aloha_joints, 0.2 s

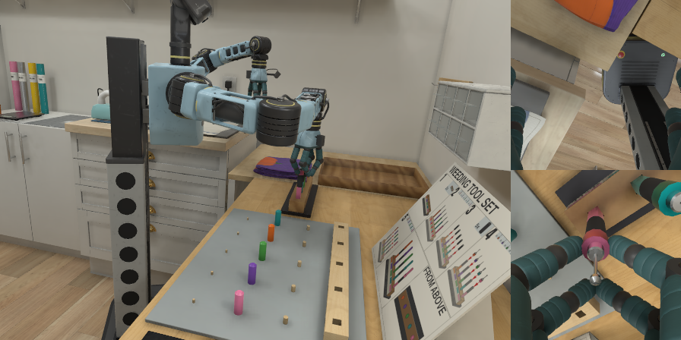R joints 82 53 -80 115 87 -95 31, 431 -189 144, 0 0 -100, 87 50 0, 14, tips 18 -15 130, 19 15 130, -19 7 128, -19 -7 128. L joints 134 70 -106 121 -64 104 -38, 363 268 299, 0 0 -100, 0 -100 0, 112, tips 19 66 131, 19 -66 131, -19 -66 131, -19 66 131. Torso joints 622. Base. Camera 39 -1192 466, 22 93 -29, 98 -21 6
[2.330, 1.220, -1.853, 2.119, -1.124, 1.807, -0.655, 1.00, 0.019, 0.066, 0.131, 0.019, -0.066, 0.131, -0.019, -0.066, 0.131, -0.019, 0.066, 0.131, 1.426, 0.930, -1.390, 2.000, 1.515, -1.665, 0.536, 0.12, 0.018, -0.015, 0.130, 0.019, 0.015, 0.130, -0.019, 0.007, 0.128, -0.019, -0.007, 0.128, 0.622, 0.000, 0.000, 0.000]

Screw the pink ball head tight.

[2.329, 1.221, -1.854, 2.120, -1.125, 1.806, -0.655, 1.00, 0.019, 0.066, 0.131, 0.019, -0.066, 0.131, -0.019, -0.066, 0.131, -0.019, 0.066, 0.131, 1.406, 0.958, -1.374, 2.046, 1.514, -1.670, 1.206, 0.00, 0.018, -0.007, 0.128, 0.019, 0.002, 0.126, -0.019, 0.003, 0.126, -0.019, -0.004, 0.126, 0.623, 0.000, 0.000, 0.000]
